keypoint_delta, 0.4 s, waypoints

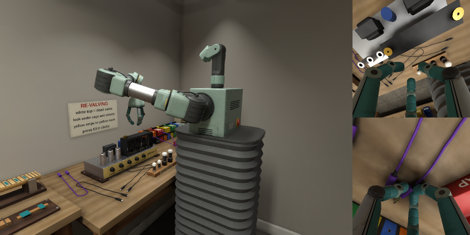R 62 469 1564, -5 100 2, -36 0 -93, 6, tips 0 -14 145, 7 8 143, -3 8 142. L -226 218 1062, 0 100 0, 52 0 86, 31, tips 0 24 147, 20 -12 146, -20 -12 146. Base. Camera 482, 0 17 98, 100 -1 0

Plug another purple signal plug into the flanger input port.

R500471499503501511495500489t500525485i476482479m520482481 L500500500503500503498500496t500500500i500500500m500500500 B500500500
